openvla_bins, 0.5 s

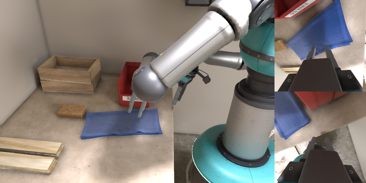R 178 38 1039, -23 80 55, 57 -34 75, 33. L -9 83 937, -26 83 50, 89 40 -20, 33. Camera 647, 0 -84 -54

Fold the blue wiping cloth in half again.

146 111 161 134 179 142 106 183 130 150 143 79 77 151
